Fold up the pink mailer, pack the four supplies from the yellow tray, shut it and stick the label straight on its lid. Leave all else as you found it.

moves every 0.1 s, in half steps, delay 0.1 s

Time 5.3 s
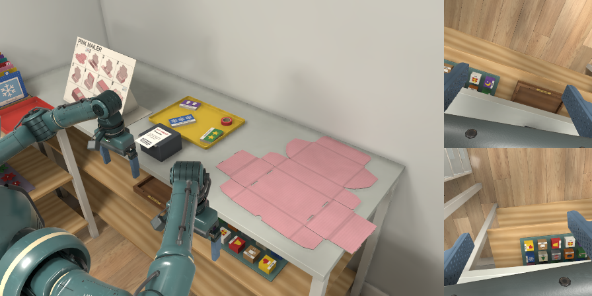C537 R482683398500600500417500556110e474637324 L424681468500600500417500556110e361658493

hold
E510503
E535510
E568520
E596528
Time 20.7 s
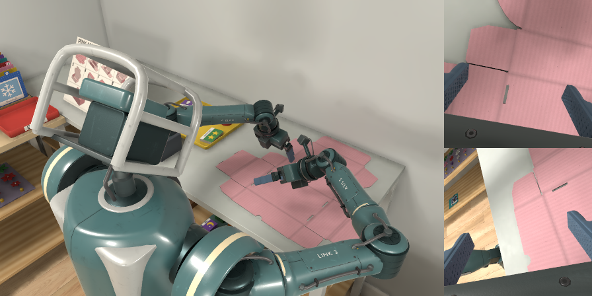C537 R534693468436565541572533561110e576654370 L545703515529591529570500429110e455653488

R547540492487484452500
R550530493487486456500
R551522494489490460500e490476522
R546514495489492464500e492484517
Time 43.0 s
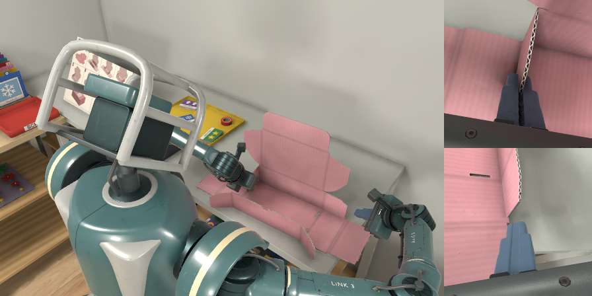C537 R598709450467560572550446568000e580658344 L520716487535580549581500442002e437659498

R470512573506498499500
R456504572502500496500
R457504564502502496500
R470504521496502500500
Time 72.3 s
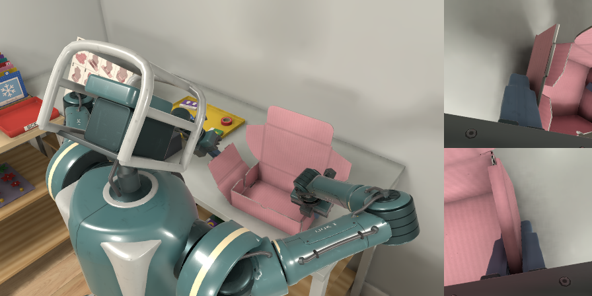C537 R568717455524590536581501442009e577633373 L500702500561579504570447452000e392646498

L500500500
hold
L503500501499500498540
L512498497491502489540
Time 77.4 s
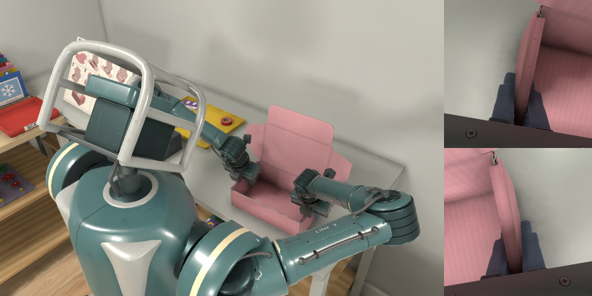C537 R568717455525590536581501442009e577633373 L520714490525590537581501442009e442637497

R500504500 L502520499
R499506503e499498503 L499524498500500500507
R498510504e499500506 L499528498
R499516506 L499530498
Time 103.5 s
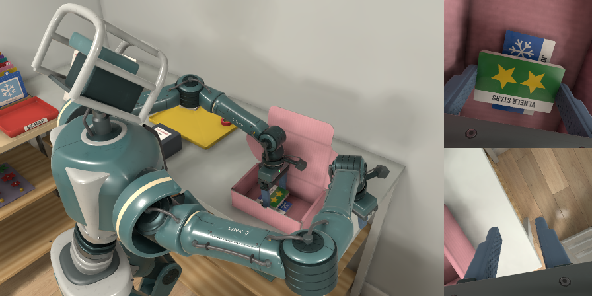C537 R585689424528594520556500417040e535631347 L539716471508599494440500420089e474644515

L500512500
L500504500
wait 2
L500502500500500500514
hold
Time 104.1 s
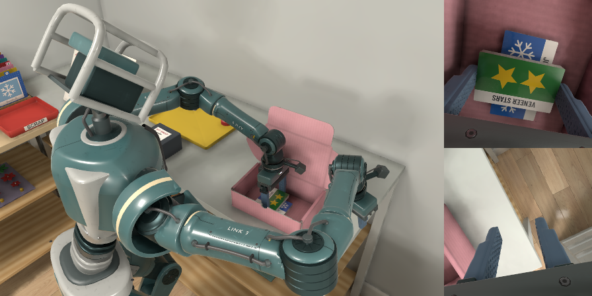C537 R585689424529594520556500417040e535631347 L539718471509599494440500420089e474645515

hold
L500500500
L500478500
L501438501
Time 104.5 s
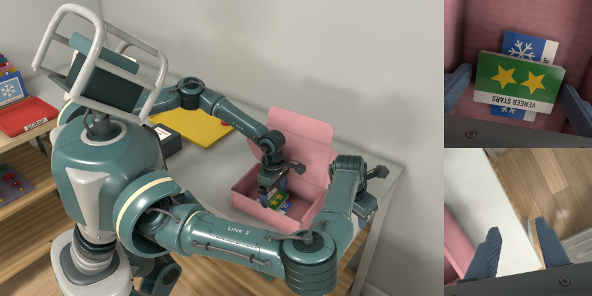C537 R585689424528594520556500417040e535631347 L539718471509599494440500420103e474645515

L500410503
L496406502
L471426520499494501500
L429458551496484499500
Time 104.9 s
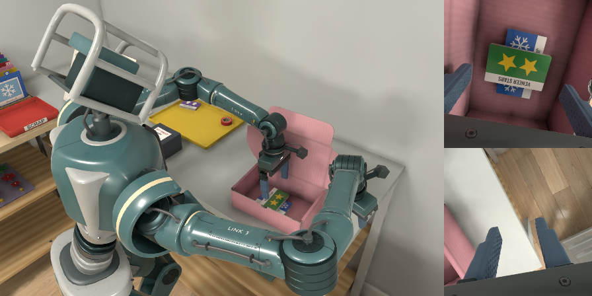C537 R585689424528594520556500417040e535631347 L539701471509599494440500420103e473636516

L400480571494480497500e415468604
L393488575494478497500e400470601
L393488575493478499500
L393488575493478499500
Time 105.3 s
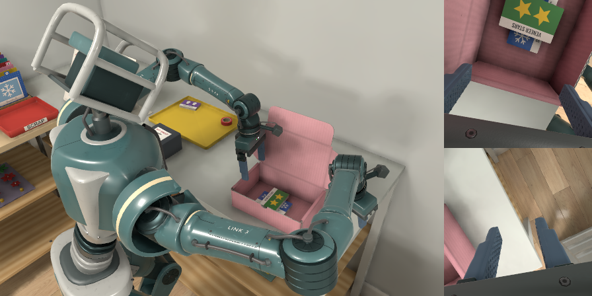C537 R585689424528594520556500417040e535630347 L520694485512599491452498412103e456628536

L393488575493478499500
L391488574493478499500
L410492586496474499500
L444500609499468499500e384514529
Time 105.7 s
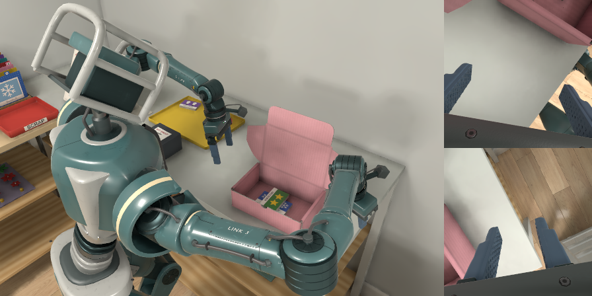C537 R585689424528594520556500417040e535631347 L497691501516598488467494406103e428628552

L469506626501462499500e403516517
L477508631501460499500e418520509
L479508633501460499500e428522504
L479508633503458497500e441518500
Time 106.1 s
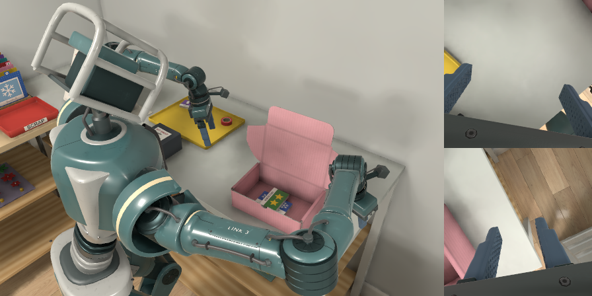C537 R585689424528594520556500417040e535630347 L487692527521597493494494400103e405632556

L476508630504458498500
L471506629506458497500
L466506629506458497500
L464506627504456498500
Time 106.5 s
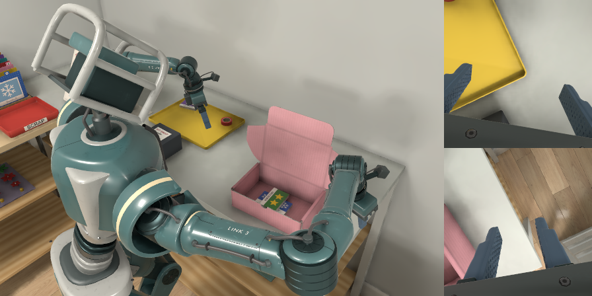C537 R585689424528594520556500417040e535631347 L481693556524597502526496403103e393636556

L466508626504456498500
L464508627504456498500e493502499
L467506627504456498500e503496500
L471506629507458498500e519498503
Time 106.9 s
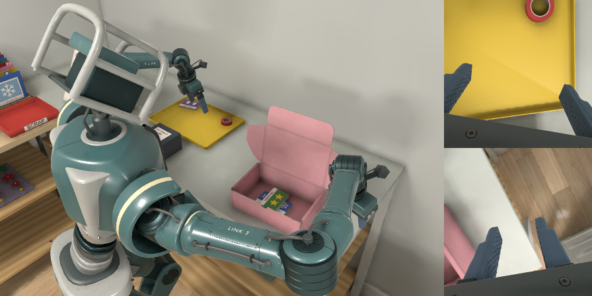C537 R585689424529594520556500417040e535631347 L472695588523596513560497420103e389638556

L473508630506458500500e531498504
L474506628506458500500
L474508623506460500500
L478514613506464500500
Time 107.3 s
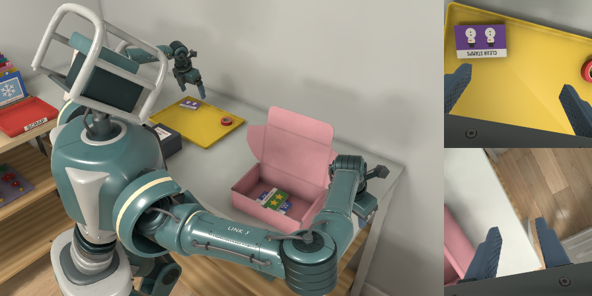C537 R585689424529594520556500417040e535631347 L466696613518596522580499440103e395638557

L485514587506472500500
L496506543503486500500
L502500510
hold
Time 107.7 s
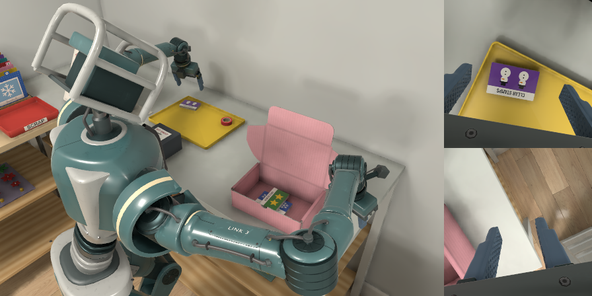C537 R585689424528594520556500417040e535631347 L462699631513595527590500457103e408640557

hold
hold
L500528492500500500494
L498554482
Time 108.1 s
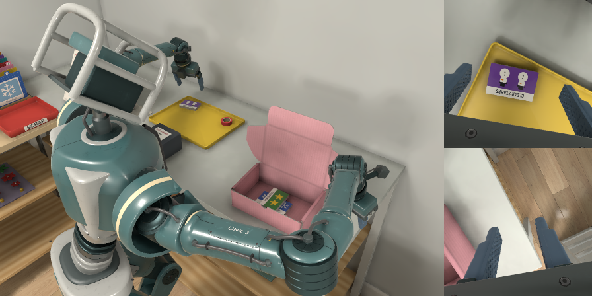C537 R585689424528594520556500417040e535631347 L462698631513595528590500457103e408640557

L495566479
L496562480
L498550487
L501538496
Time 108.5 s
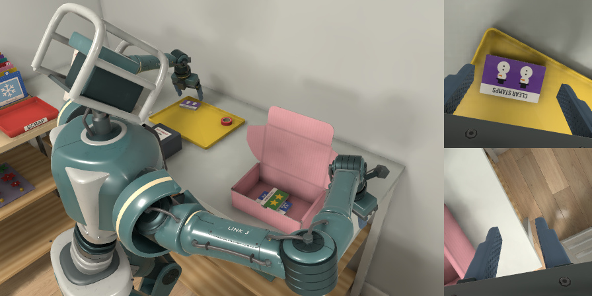C537 R585689424528594520556500417040e535631347 L461711627513595528590500457097e404644558

L500532500
L500528500500498500500
L500518500
hold
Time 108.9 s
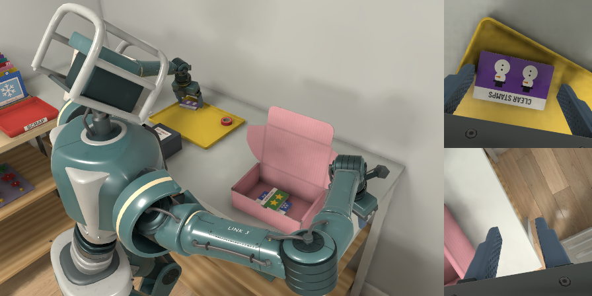C537 R585689424528594520556500417040e535631347 L461719626513595528591500458097e405647558

L500500500
hold
L500500500500500500496
L494500503
L490500505500500500496
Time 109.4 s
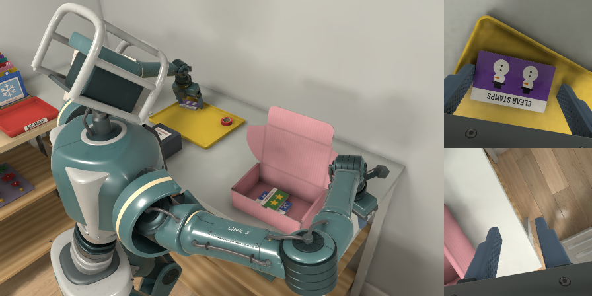C537 R585689424528594520556500417040e535631347 L461720626513595528591500458093e405648558

L492500503
L497500500500500500496
hold
L500500500500500500496
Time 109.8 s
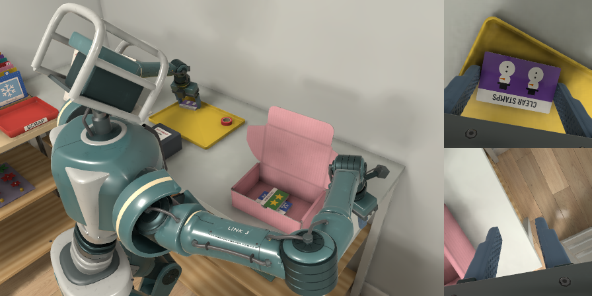C537 R585689424528594520556500417040e535631347 L460720627513595528591500458085e404648558

hold
L500500500500500500496
hold
L500490500
L501464501
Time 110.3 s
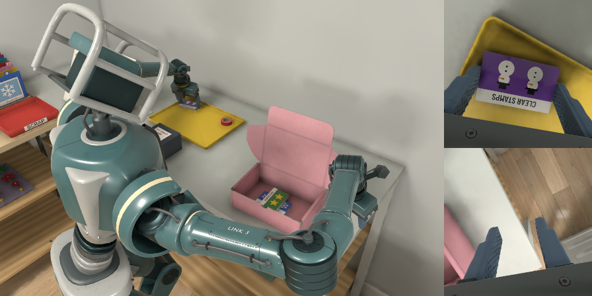C537 R585689424528594520556500417040e535631347 L460720627513595528591500458083e404648558

L503438494500502500500
L506422479500508500500e469464496
L511422453499516499500e454462493
L520438416497528497500
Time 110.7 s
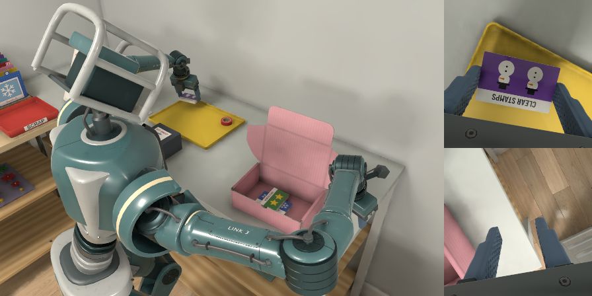C537 R585689424528594520556500417040e535630347 L461705623514595528589500454083e398641557

L526454388497538497500
L530458378497542497500
L532460377496542499500
L533466375496544499500
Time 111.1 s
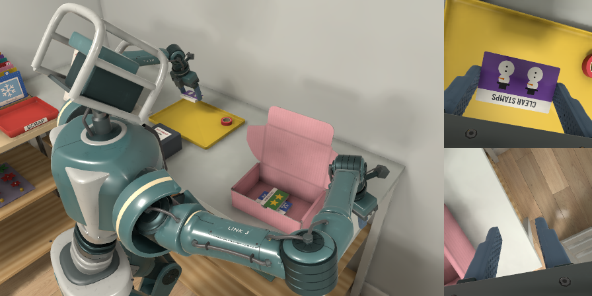C537 R585689424528594520556500417040e535631347 L466696603522595522575498434083e388639555

L537476374496544499500
L540490374496544499500e503492500
L544498372494546500500e519488503
L547500372494548500500e530488506
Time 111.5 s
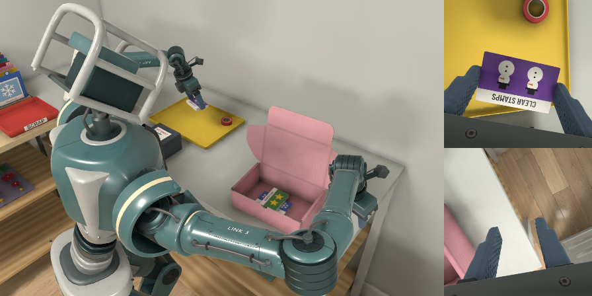C537 R585689424528594520556500417040e535630347 L474691575528595512550496413083e385638555

L544502372496546499500e536486506
L537502371496546499500
L530500370494544500500
L524500367494542500500
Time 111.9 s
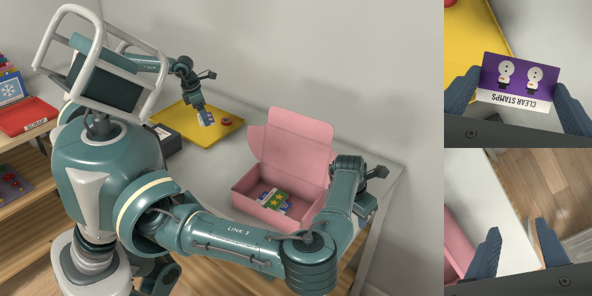C537 R585689424528594520556500417040e535631347 L483691547530595499516494402083e392636556

L521500367494542500500
L520500369496542502500e568478500
L526500374497540500500e585476494
L546502390499534499500e599482487
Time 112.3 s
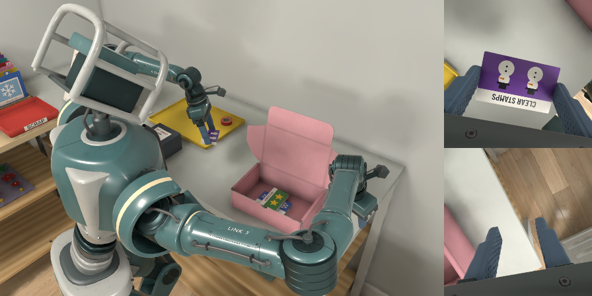C537 R585689424529594520556500417040e535631347 L489691518527595487484491402083e406632556

L565506408500528497500e609488478
L583508424503522497500e612492470
L592508432504518496500e610494460
L595508435504518496500
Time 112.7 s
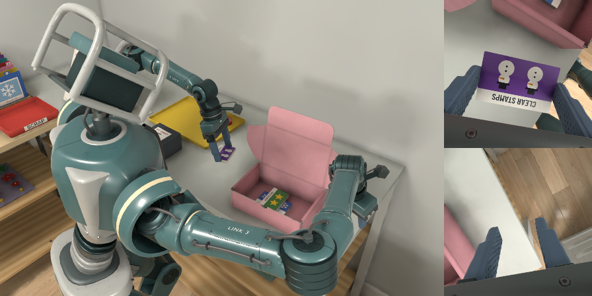C537 R585689424529594520556500417040e535631347 L505692495524595482461493408083e436629549

L596506436504518496500
L596506436503518494500
L596508436504518493500
L596508436505518494500
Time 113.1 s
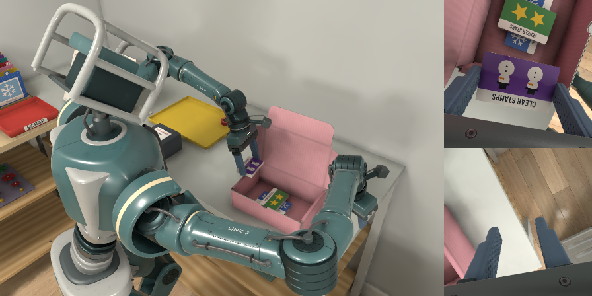C537 R585689424529594520556500417040e535631347 L525694480524595481448496415083e457631536

L585506445504514496500
L548504471503506497500
L515500495
L503498506500500497500
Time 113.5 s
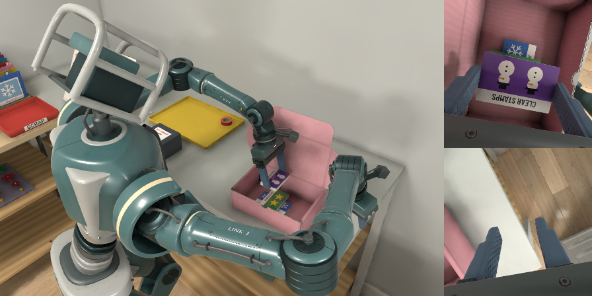C537 R585689424528594520556500417040e535631347 L539695471524595482440499420083e466634526

hold
hold
L500500500
hold
L500518500
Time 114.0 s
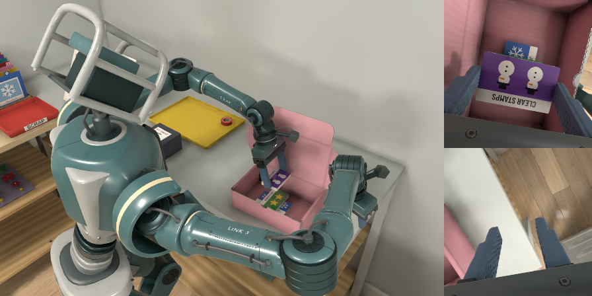C537 R585689424528594520556500417040e535631347 L539695471525595481440500420083e466634526

L500546500
L500562500
L500564500
L500552500e506522497
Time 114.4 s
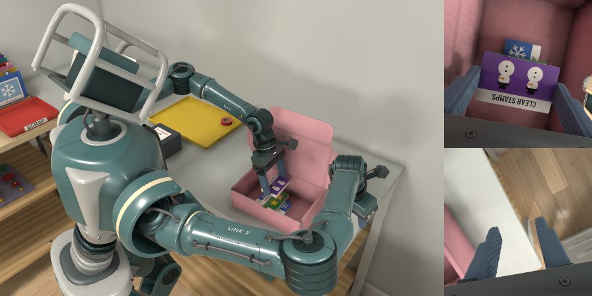C537 R585689424528594520556500417040e535631347 L540705471525595482440500420083e467640526

L500538500e504510496
L500526500e503510497
L500522500
L500512500
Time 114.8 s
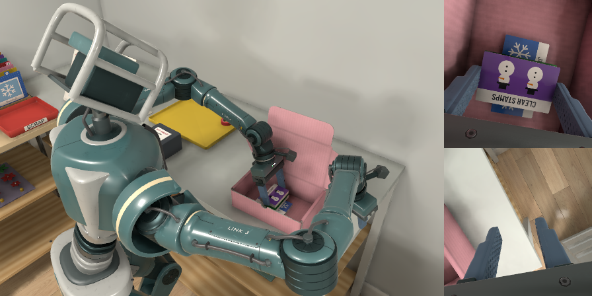C537 R585689424528594520556500417040e535631347 L540713471525595482440500420083e468642525

L499506501
hold
hold
L500500500500500500514
hold
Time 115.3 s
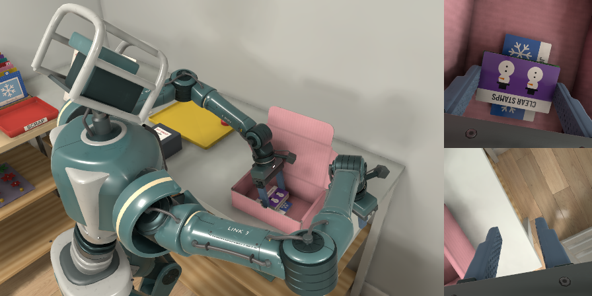C537 R585689424529594520556500417040e535631347 L540714471525595482440500420083e468643525

hold
L500500500
L500488500
L500452500
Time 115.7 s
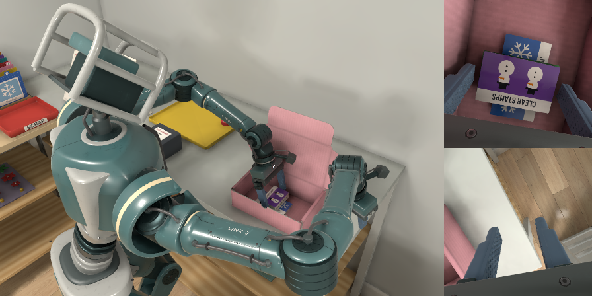C537 R585689424528594520556500417040e535631347 L540714471525595482440500420097e468643525

L496420504500498500500
L481418515500496503500
L457436529500492506500
L426460551499486507500
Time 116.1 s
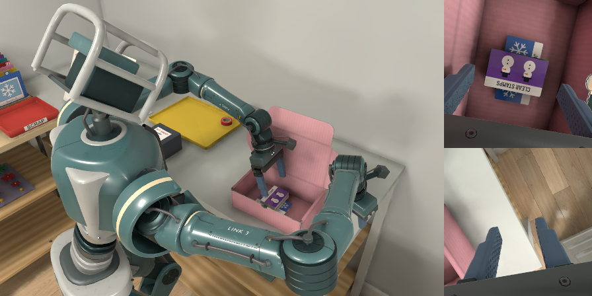C537 R585689424528594520556500417040e535631347 L538701473525595482441500419097e465636527

L402480568499482507500
L393488575499478510500e408474570
L391488577499478510500e402476562
L393488575499480510500
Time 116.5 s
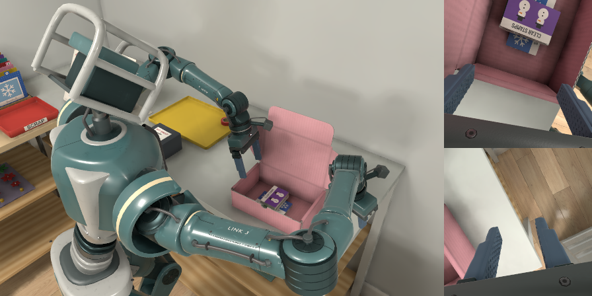C537 R585689424528594520556500417040e535631347 L518694486522596484453497412097e449629542

L396488578500478511500
L407492583500478511500
L433496593500478508500
L475502610502476507500e430508517
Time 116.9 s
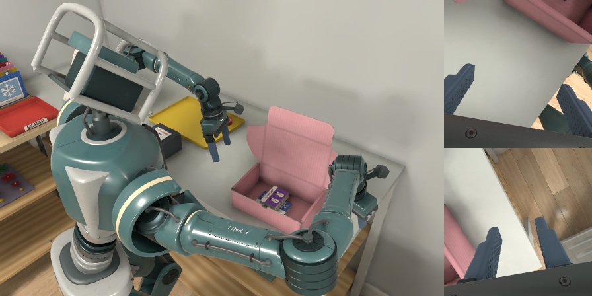C537 R585689424528594520556500417040e535630347 L496691503518597487468494405097e425628553

L508508624505474507500
L521512631506474505500
L521512634504474504500
L521512634504474504500
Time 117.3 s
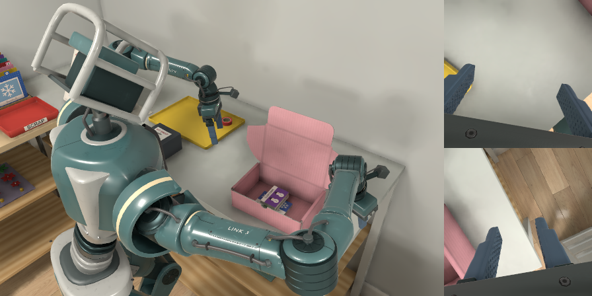C537 R585689424528594520556500417040e535631347 L495692529516598492487495401097e414630555

L523510632504474504500
L521510631504474504500e524504498
L523510632504474504500
L523512632504474504500
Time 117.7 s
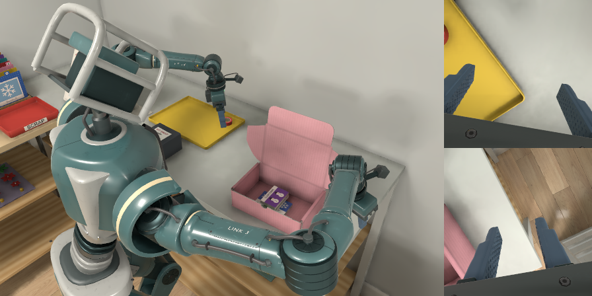C537 R585689424529594520556500417040e535630347 L499694558514599497507496400097e417632556

L522514626504474504500
L520518614504476504500
L517522594504482504500
L511516553504490501500
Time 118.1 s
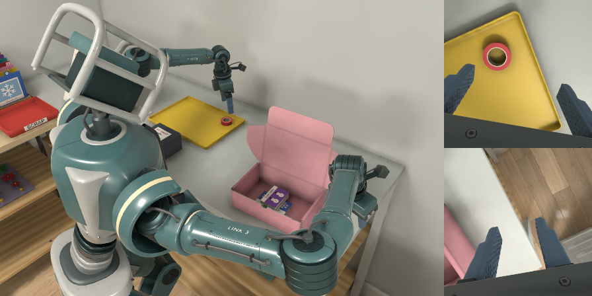C537 R585689424529594520556500417040e535630347 L503697586511599501526498404097e429636553

L505506518
hold
hold
L501502499
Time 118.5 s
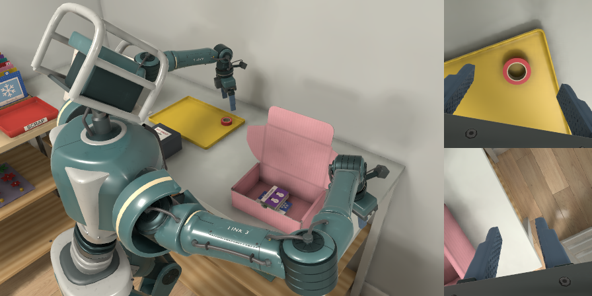C537 R585689424529594520556500417040e535630347 L504699593510599503531500405097e435639551

hold
L497514497500498500476
L493542496
L488562495500498500500
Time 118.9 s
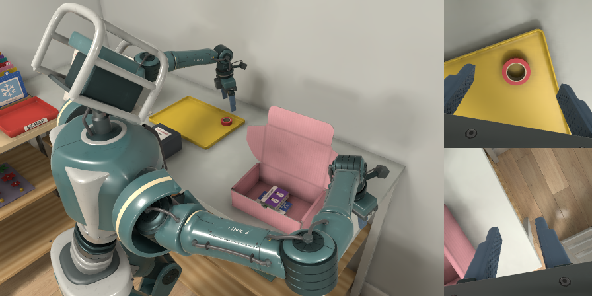C537 R585689424528594520556500417040e535630347 L504701592510599504531500405087e434640552

L486566495500496500500
L490556496
L496542499
L499532499
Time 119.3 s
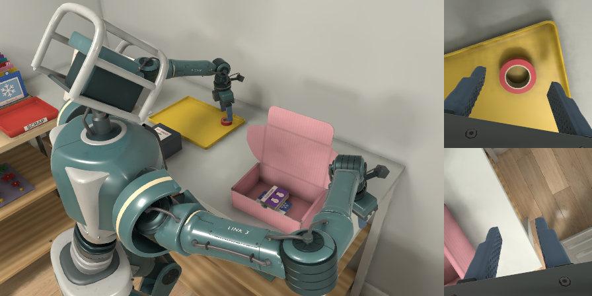C537 R585689424528594520556500417040e535630347 L501714591510599504533500406073e432646553

L500530500
L500524500
hold
hold
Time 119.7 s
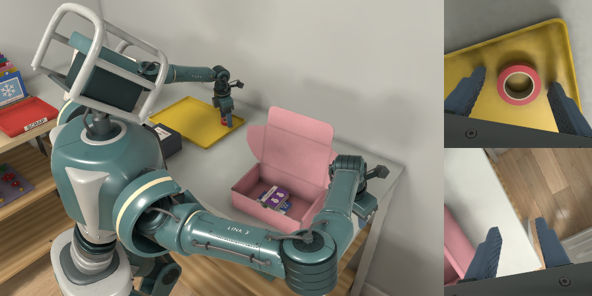C537 R585689424528594520556500417040e535630347 L501720591510599504533500406073e433648552

hold
hold
L500500500500500500496
hold
hold
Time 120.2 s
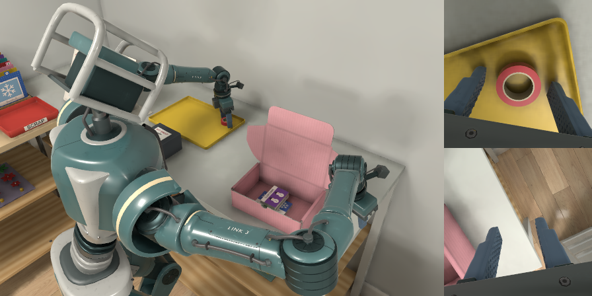C537 R585689424528594520556500417040e535630347 L501720591510599504533500406069e433648552

L500500500500500500496
hold
L500500500500500500496
hold
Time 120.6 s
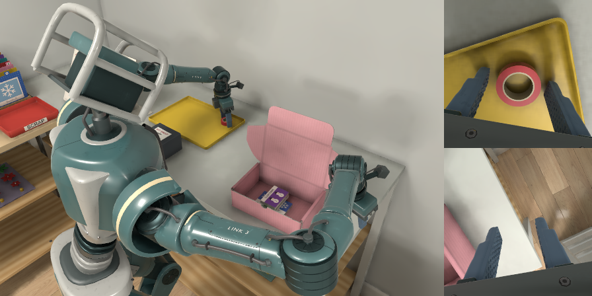C537 R585689424528594520556500417040e535630347 L501720591510599504533500406061e433648552

L500500500500500500496
hold
L500500500500500500496
hold
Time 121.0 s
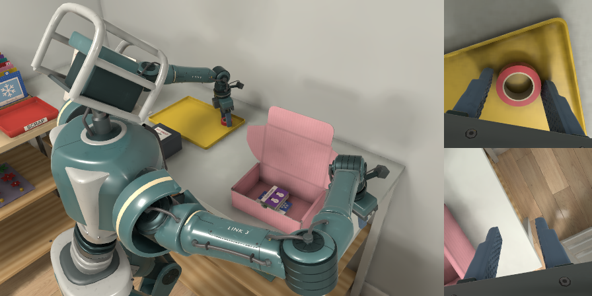C537 R585689424528594520556500417040e535630347 L501720591510599504533500406053e433648552

L500500500500500500496
hold
L500500500500500500496
hold
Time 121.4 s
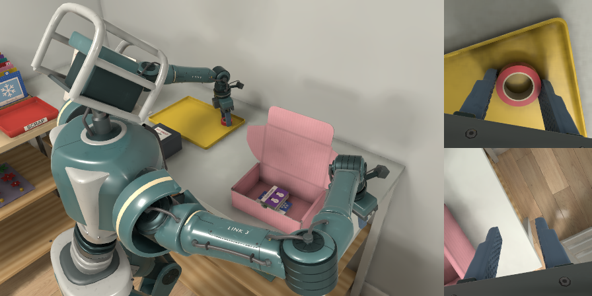C537 R585689424528594520556500417040e535630347 L501720591510599504533500406047e433648552

L500500500500500500496
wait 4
L501474501
L501444499
L498422487500502500500
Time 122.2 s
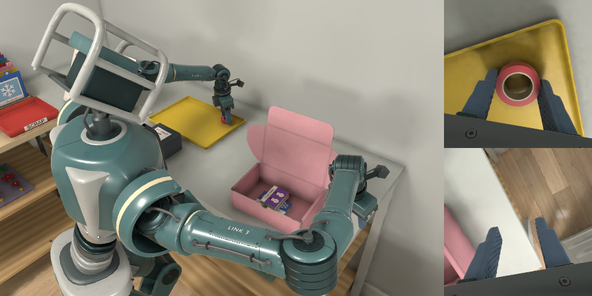C537 R585689424528594520556500417040e535630347 L502714591510599504533500406046e432645553

L496416472500506500500e471448505
L492424438497514500500
L486438403497520500500
L484444387497524500500
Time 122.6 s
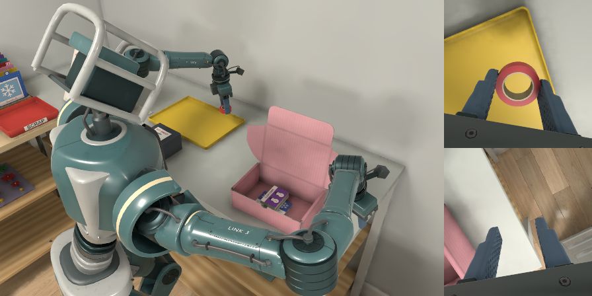C537 R585689424528594520556500417040e535631347 L500699581511599503526500403046e426637554

L485448383497524500500
L486470379497526503500
L485490375497526503500
L485500372497526500500e494486497
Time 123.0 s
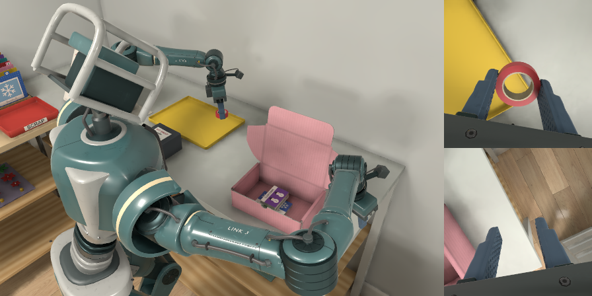C537 R585689424528594520556500417040e535631347 L497691551510599500505499400046e416630555

L485500372497528500500
L485500372496528502500
L485500372496526502500
L482502372497526500500
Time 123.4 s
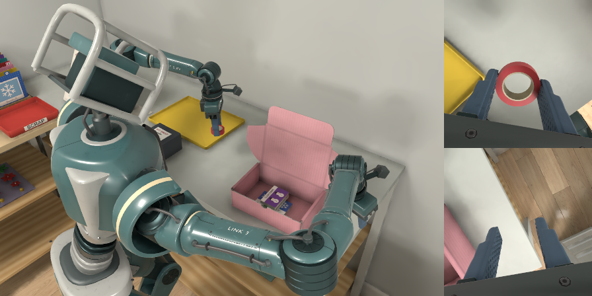C537 R585689424528594520556500417040e535631347 L494690527510599497487498401046e418628554

L489502376497526500500e547482484
L522504396497524500500e574482473
L559506415499522501500
L582508429500520500500
